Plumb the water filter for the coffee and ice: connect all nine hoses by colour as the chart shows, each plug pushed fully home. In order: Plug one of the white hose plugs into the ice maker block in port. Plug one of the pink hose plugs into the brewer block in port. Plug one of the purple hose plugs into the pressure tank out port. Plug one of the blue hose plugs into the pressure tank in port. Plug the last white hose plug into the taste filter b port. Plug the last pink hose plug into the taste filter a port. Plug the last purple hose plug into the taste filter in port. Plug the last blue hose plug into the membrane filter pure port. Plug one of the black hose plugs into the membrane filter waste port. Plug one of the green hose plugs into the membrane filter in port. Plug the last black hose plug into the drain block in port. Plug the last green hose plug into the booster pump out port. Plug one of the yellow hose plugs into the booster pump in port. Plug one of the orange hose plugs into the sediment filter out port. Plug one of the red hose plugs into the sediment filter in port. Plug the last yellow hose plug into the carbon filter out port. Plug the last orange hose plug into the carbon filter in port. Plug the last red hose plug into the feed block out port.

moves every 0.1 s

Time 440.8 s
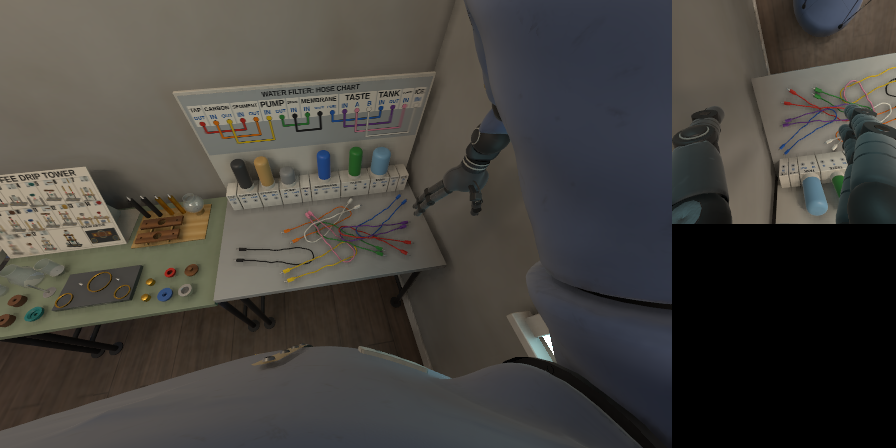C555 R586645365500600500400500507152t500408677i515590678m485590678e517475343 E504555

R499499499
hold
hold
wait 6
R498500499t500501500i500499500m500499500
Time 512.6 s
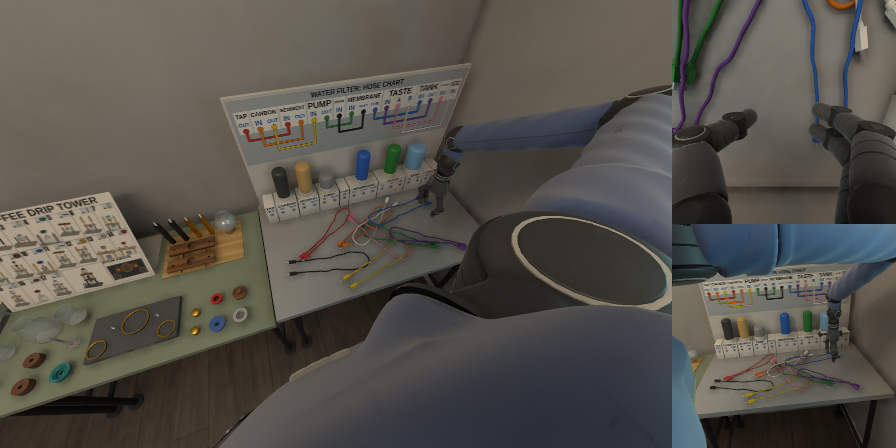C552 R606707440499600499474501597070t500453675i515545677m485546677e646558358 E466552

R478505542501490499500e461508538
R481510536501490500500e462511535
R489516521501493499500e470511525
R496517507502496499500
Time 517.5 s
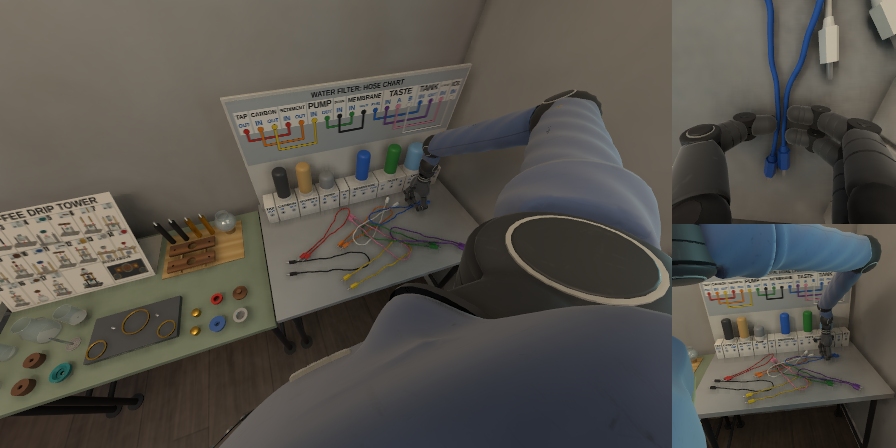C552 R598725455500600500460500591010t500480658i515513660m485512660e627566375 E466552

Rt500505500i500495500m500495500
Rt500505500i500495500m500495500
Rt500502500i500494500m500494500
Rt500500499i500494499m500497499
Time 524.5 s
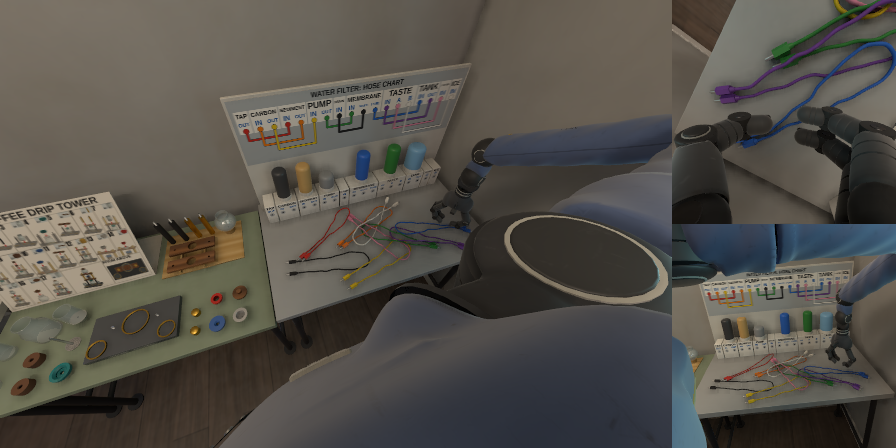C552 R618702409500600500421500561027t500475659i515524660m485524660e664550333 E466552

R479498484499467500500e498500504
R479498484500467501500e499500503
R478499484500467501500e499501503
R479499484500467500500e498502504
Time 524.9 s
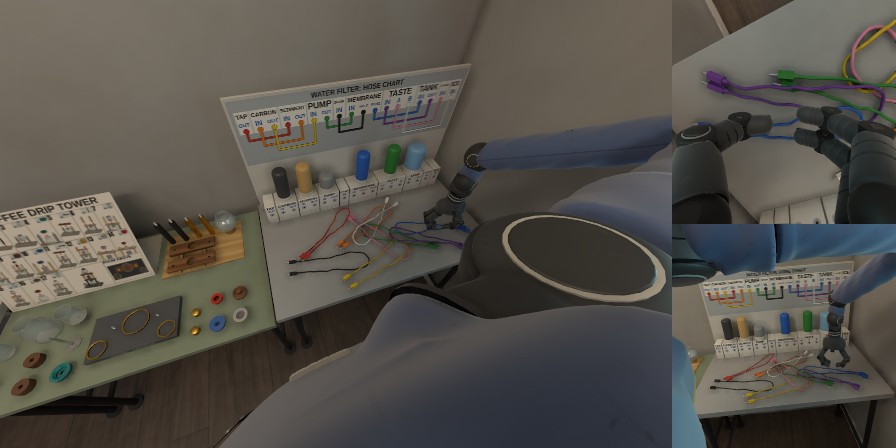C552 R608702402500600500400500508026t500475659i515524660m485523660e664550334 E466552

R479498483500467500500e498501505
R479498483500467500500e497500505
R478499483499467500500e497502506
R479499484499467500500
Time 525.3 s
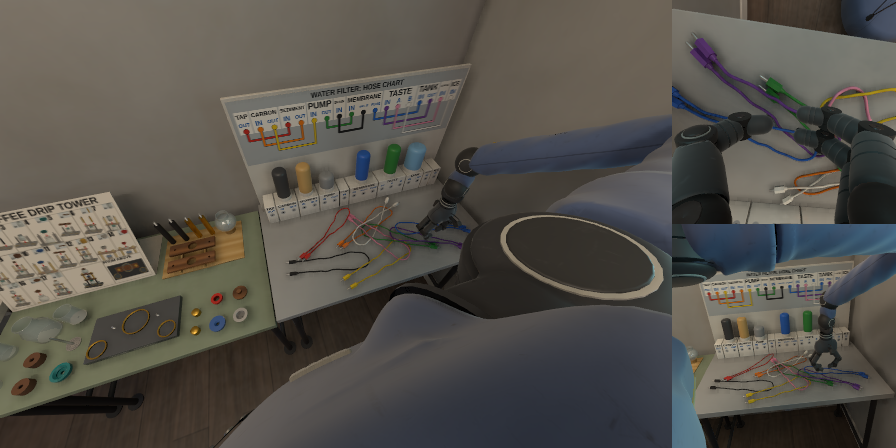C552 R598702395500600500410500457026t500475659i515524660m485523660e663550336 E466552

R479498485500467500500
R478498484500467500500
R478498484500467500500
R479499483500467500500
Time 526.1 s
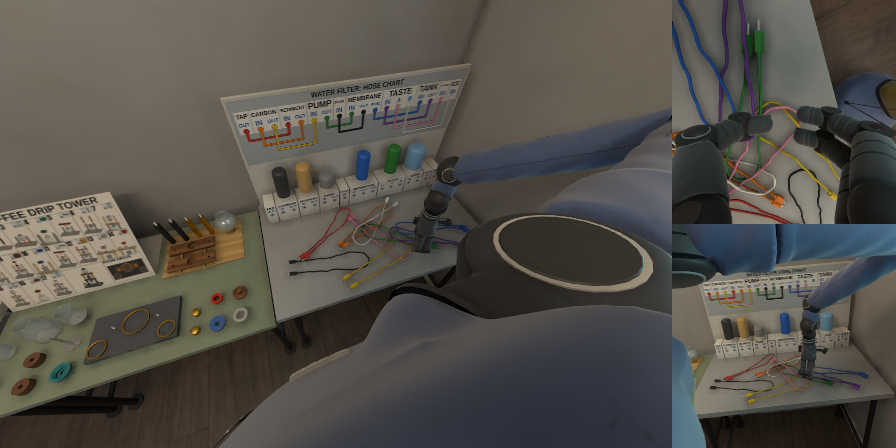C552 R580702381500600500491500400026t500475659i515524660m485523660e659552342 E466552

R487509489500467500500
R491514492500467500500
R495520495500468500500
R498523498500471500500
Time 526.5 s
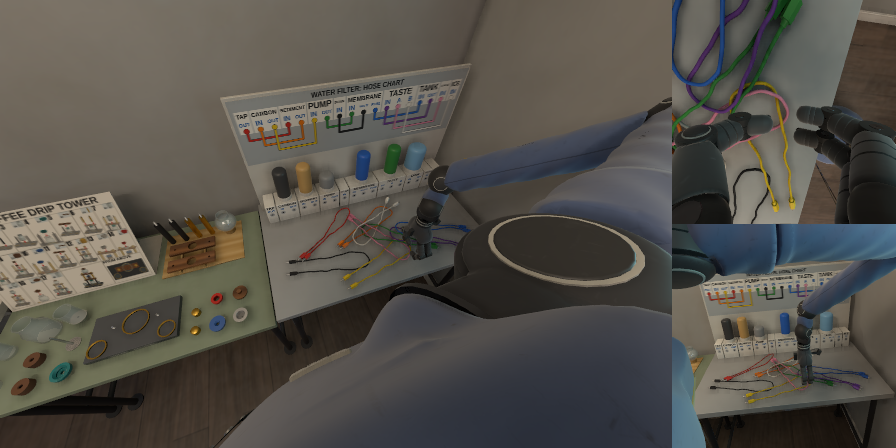C552 R576709378500600500541500409026t500475659i515524660m485523660e656555347 E466552

R500521498500476500500
R500515498500483501500
R499507499500492501500
R500501498501498500500
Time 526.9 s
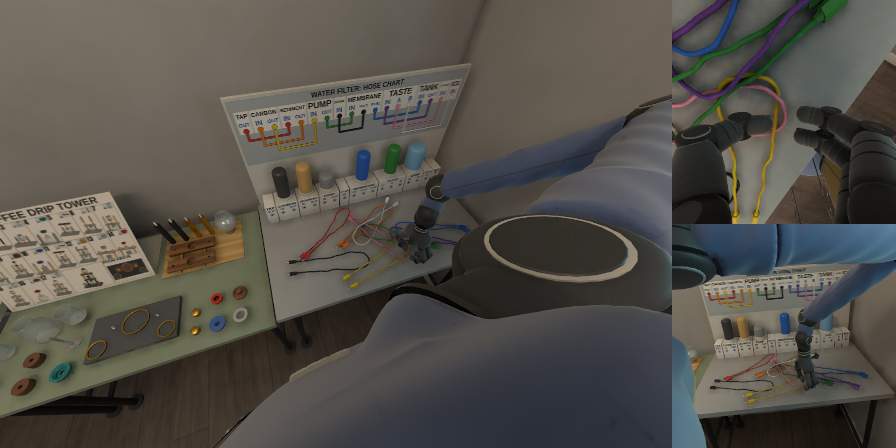C552 R576717378500600499564499423026t500475659i515524660m485523660e653558350 E466552

hold
hold
R501499503500484500500
R503501507500467500500
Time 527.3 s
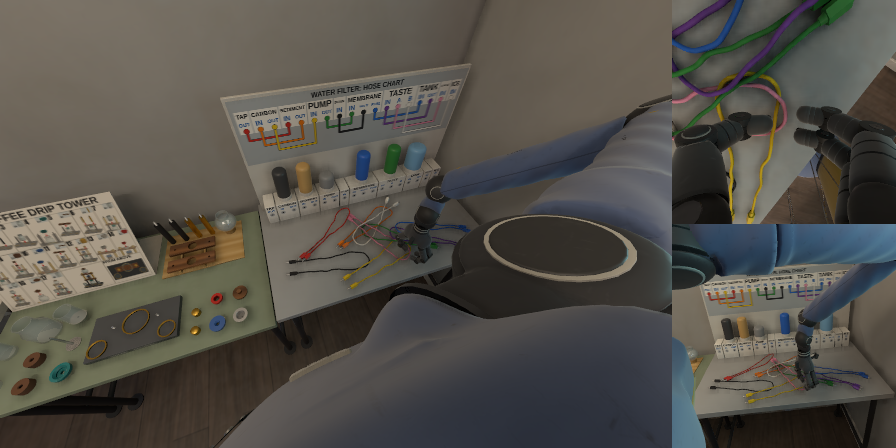C552 R576717378500600500567500426026t500475659i515524660m485523660e653558350 E466552

R503502508500462500500
R503501508500462500500
R504501508500462500500
R503501507500465500500
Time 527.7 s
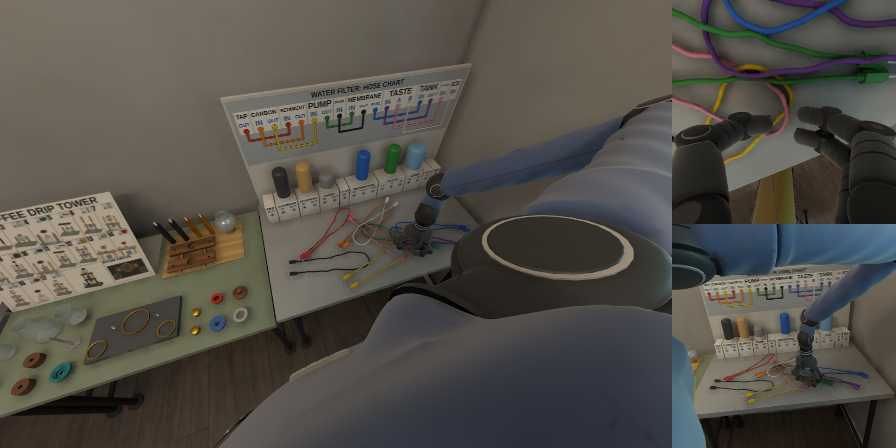C552 R578719383500600500598500482026t500475659i515524660m485523660e653558351 E466552

R502499504500479500500
R500498500500493500500
hold
R500499499
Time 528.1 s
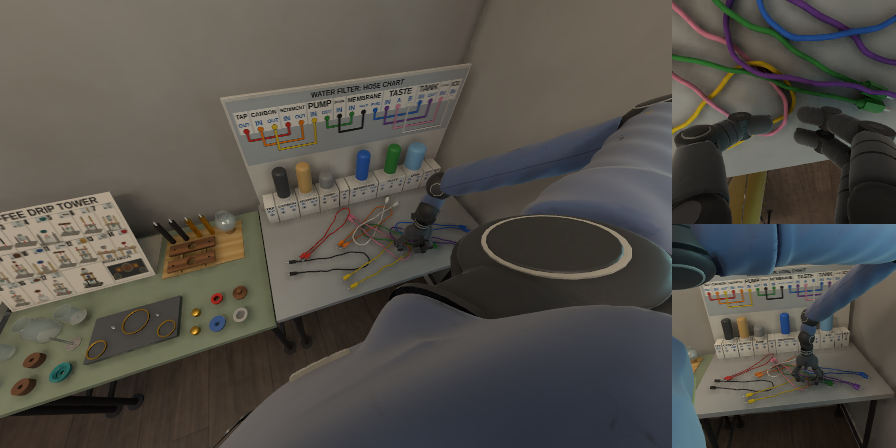C552 R578719384500600499600500502026t500475659i515524660m485523660e653558351 E466552

hold
R500501499
R500503499
R500504499
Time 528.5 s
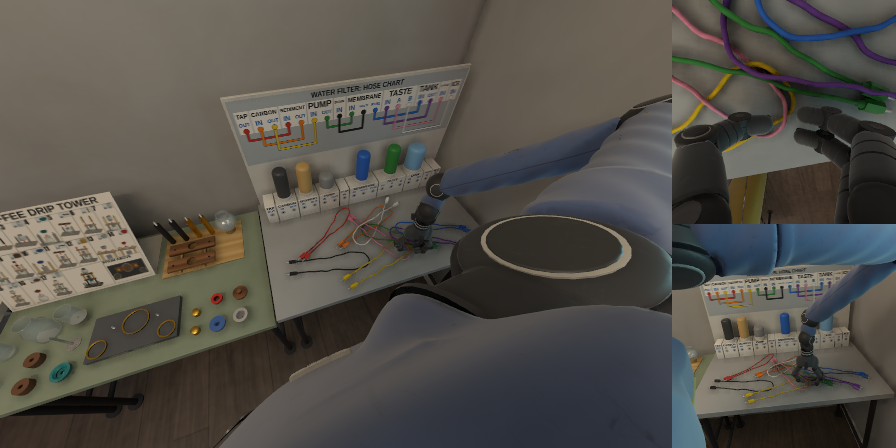C552 R578720384500600500600500501026t500475659i515524660m485523660e652559352 E466552

R500504498
R499504498
R499504499
R500504499
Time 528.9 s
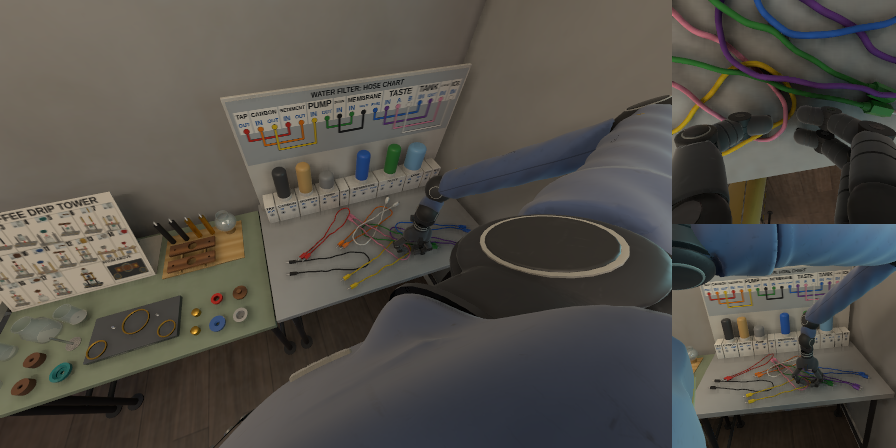C552 R578723384500600499600500501026t500475659i515524660m485523660e651560353 E466552

R500503499
R500501499
hold
hold
R500499499
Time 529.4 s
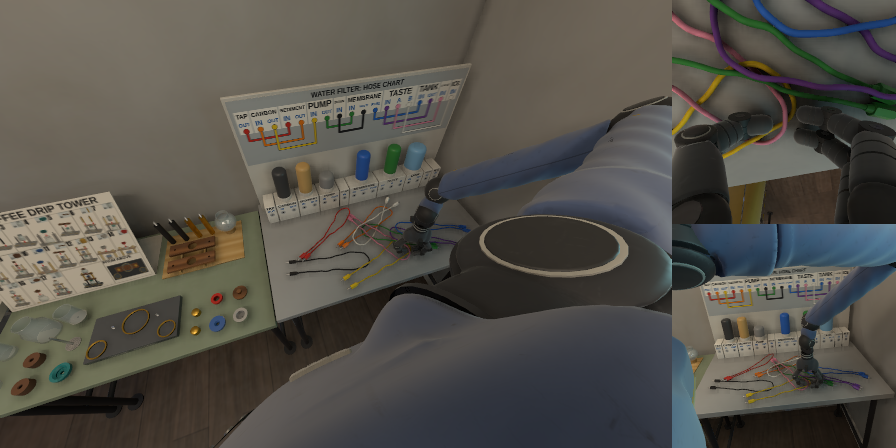C552 R578724384500600500600500501026t500475659i515524660m485523660e651560353 E466552

R500501499
R500503500
R499503500
R499500500
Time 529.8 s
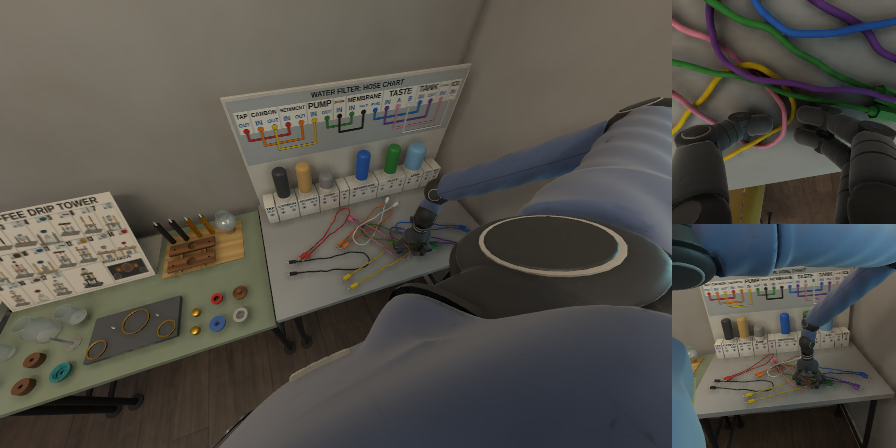C552 R578725384500600499600500501025t500475658i515524660m485523660e650561354 E466552

R500498499
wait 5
Rt500504500i500495500m500495500
R499499499
Rt500504500i500495500m500495500
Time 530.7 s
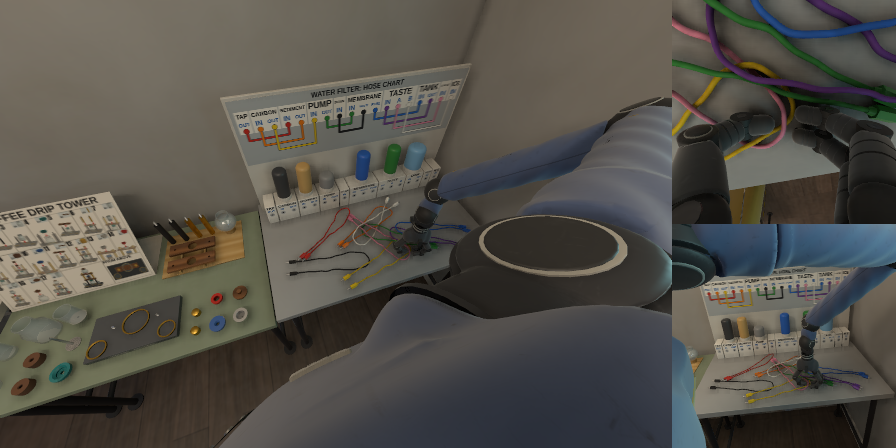C552 R578725384500600500600500501020t500478658i515521660m485520660e650561354 E466552

Rt500503500i500495500m500495500
Rt500503500i500495500m500495500
Rt500503500i500495500m500495500
Rt500503500i500495500m500495500
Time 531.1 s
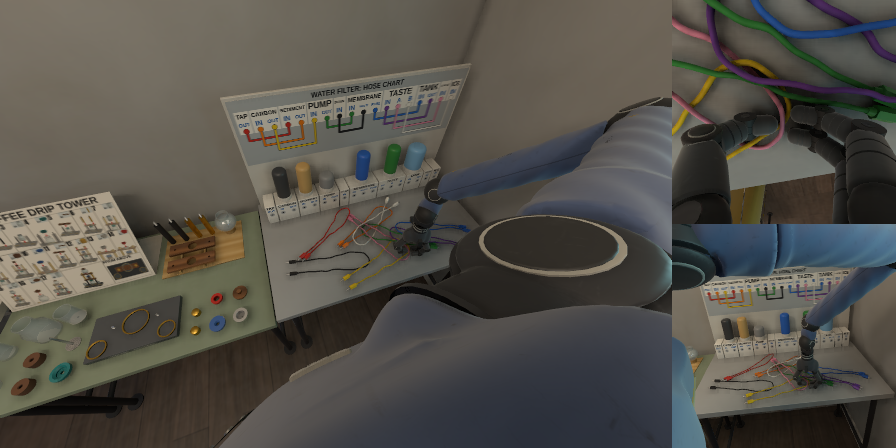C552 R578725384500600500600500501012t500481659i515517660m485515660e650561354 E466552

Rt500504500i500495500m500495500
Rt500504500i500495500m500495500
Rt500504500i500495500m500495500
Rt500505500i500494500m500495500
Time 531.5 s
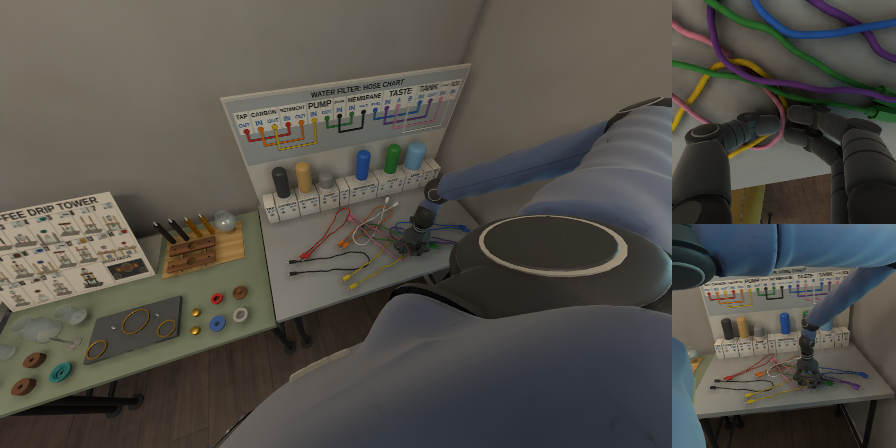C552 R578725385500600500600500501004t500485659i515513661m485510660e650561354 E466552

Ri500494499m500495499
Rt500500499i500494499m500494499
Rt500501499i500498499m500498499
Rt500507495i500494496m500494496
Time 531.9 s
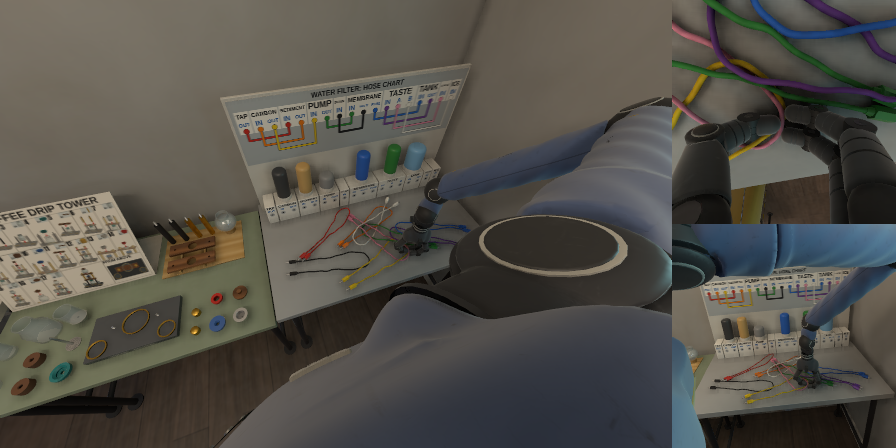C552 R578725385500600500600500501002t500484660i515510661m485508661e650561354 E466552

Rt500513493i500490494m500491494
Rt500516490i500487492m500488492
Ri500488493
hold
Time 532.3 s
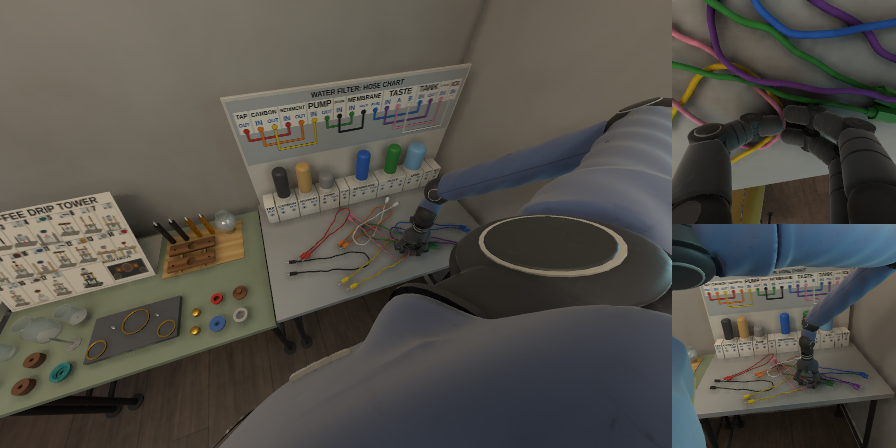C552 R578725384500600500600500501000t500488658i515508659m485507659e650561354 E466552

Rm500489494
hold
R500496499
R500489499
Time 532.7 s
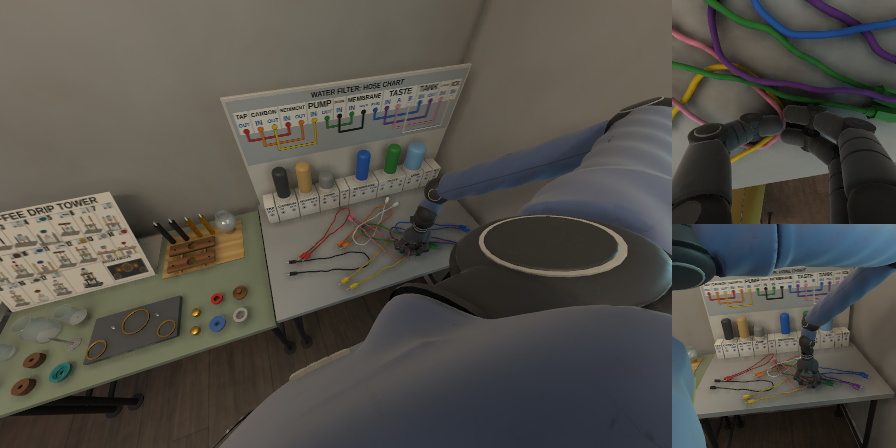C552 R578724384500600500600500501000t500488658i515508659m485506659e650561353 E466552

R499482499
R499479498
R500481498
R500488498
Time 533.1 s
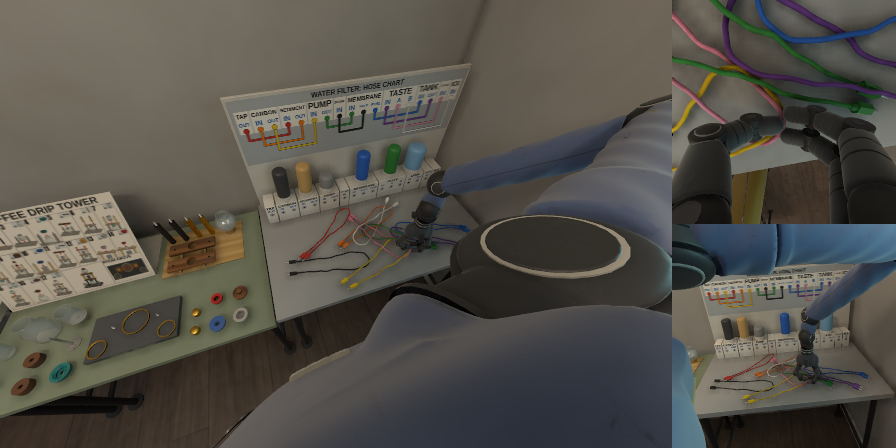C552 R578717384500600500600500501000t500488658i515508659m485506659e653558350 E466552

hold
hold
hold
hold
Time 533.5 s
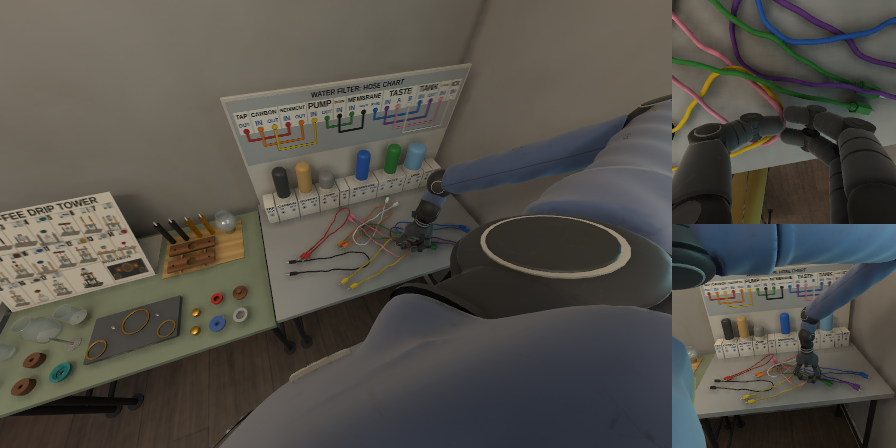C552 R578717384500600500600500501000t500488658i515508659m485506659e653557350 E466552

R500505499t500513492i500490494
R500512499t500506496i500497497m500497497
R500515499t500495499i500508500m500509500
R500513499t500488501i500514500m500516500
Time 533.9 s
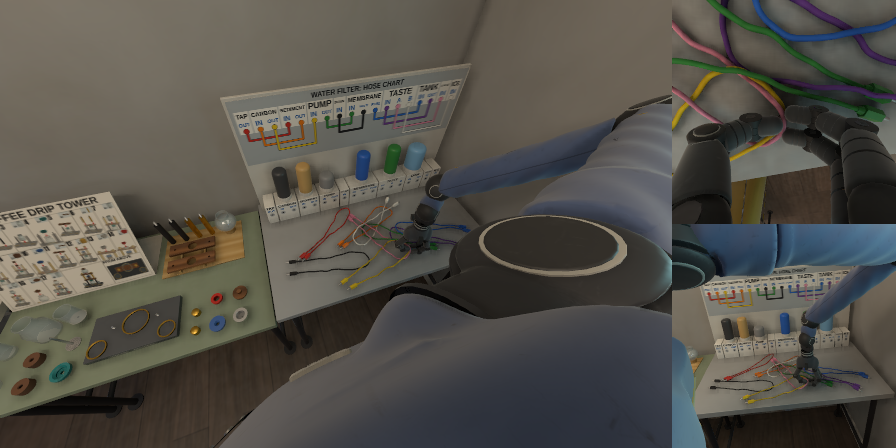C552 R578722384500600499600500501003t500486657i515512659m485511659e652559352 E466552

R499507499t500487502i500515501m500516501
R498500499t500490501i500510501
R498498498t500496500i500504500m500504500
Rt500499500m500501500
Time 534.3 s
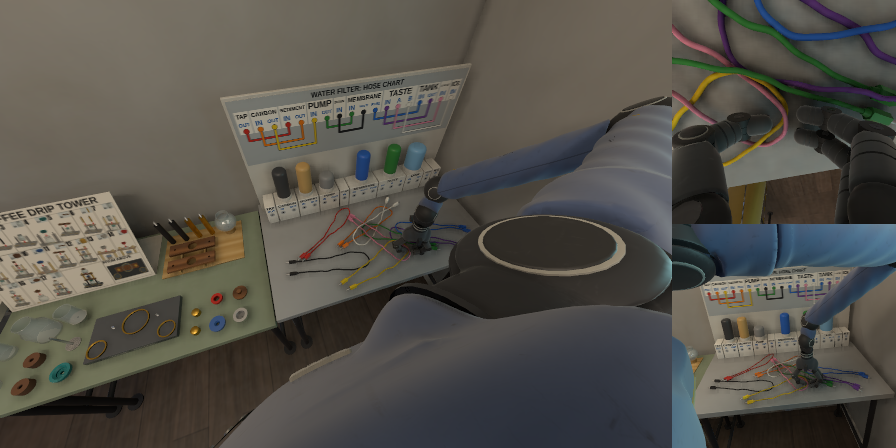C552 R578724384500600500600500501027t500474658i515524660m485524660e651561353 E466552

Rt500501500
hold
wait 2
R501498503t500505500i500495500m500495500
R503498507
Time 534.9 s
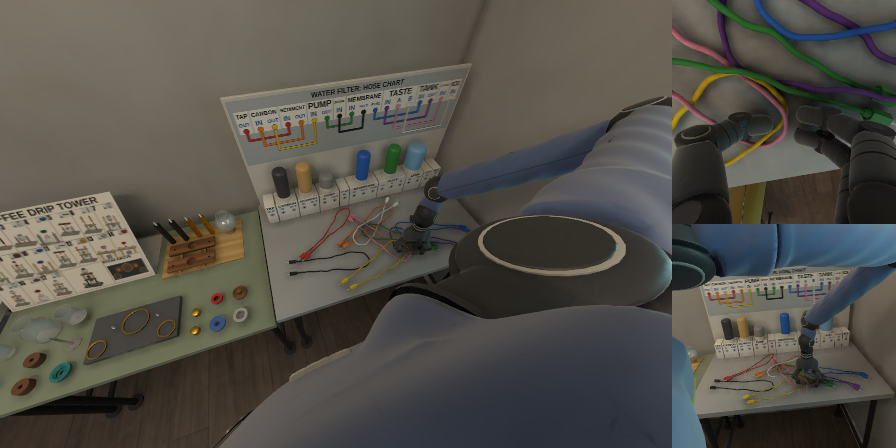C552 R578724385500600500600500501024t500476659i515523660m485523660e651561353 E466552

R502498505m500495500
Rt500503500i500495500m500495500
Rt500503500i500495500m500495500
Rt500503500m500495500
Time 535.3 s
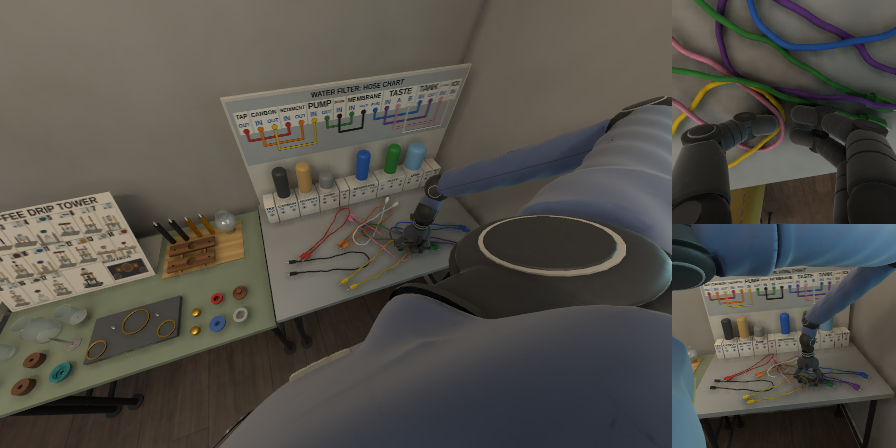C552 R579724387500600499600500501014t500481659i515517660m485517660e651561353 E466552

Rt500503500i500495500m500495500
Rt500504500i500495500m500495500
Rt500504500m500495500
Rt500504500i500495500m500495500
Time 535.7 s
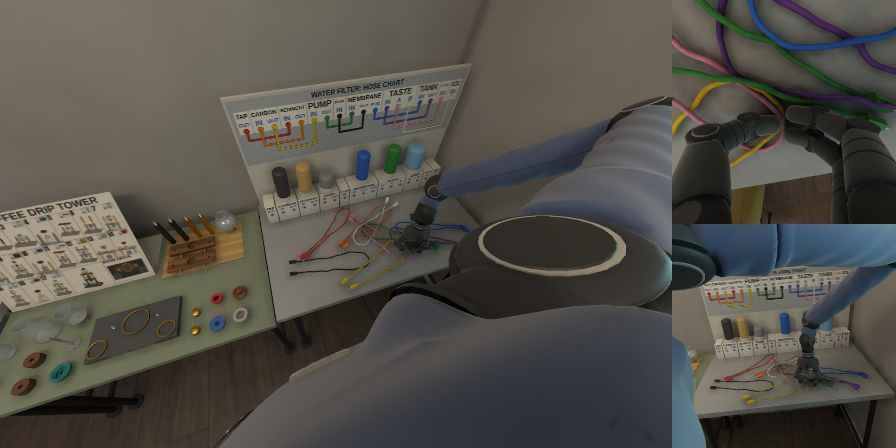C552 R579723387500600500600500501003t500485659i515511660m485511660e651561353 E466552

Rt500505499i500495500m500495500
Ri500495500m500495499
Rt500505499i500495500m500494499
Rt500505499i500496500
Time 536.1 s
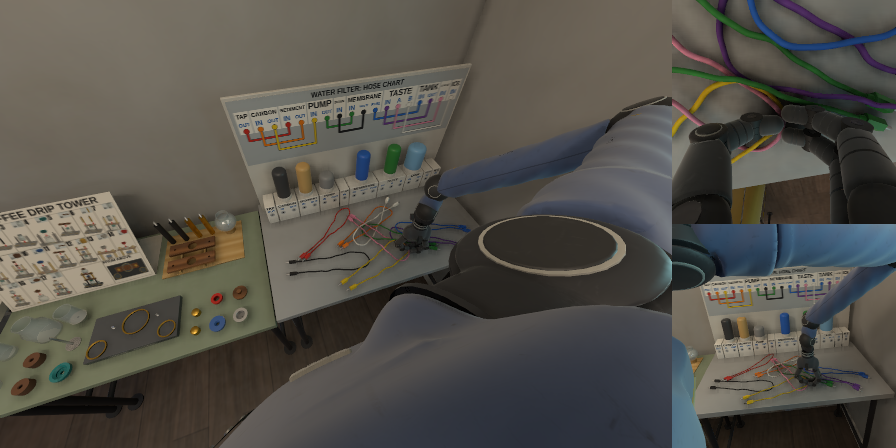C552 R579723387500600500600500501000t500488659i515506660m485508661e651561353 E466552

Rt500504498i500498499m500496498
Rt500509494i500494496m500492495
Rt500515490i500490493m500487492
Rt500516490i500488493m500487492
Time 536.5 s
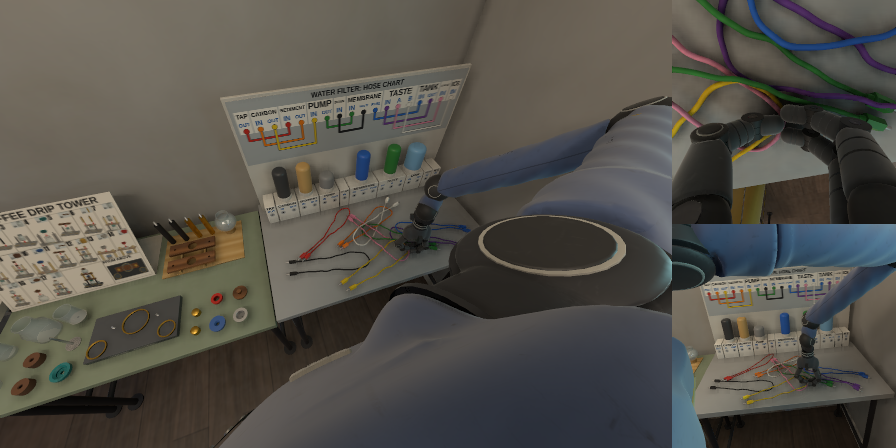C552 R579723387500600500600500502000t500489660i515505660m485507661e651561353 E466552

Rt500515489
Rt500515489m500487492
R500497499
R500490499
